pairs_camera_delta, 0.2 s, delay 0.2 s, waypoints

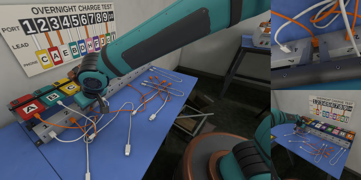R -194 72 509, -36 55 75, -59 48 -65, 15. Camera 403, -2 -80 -59

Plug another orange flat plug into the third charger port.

position x=-1 y=+0 z=+1 rotation rx=+0.9 ry=-0.9 rz=+0.5 grip=+5
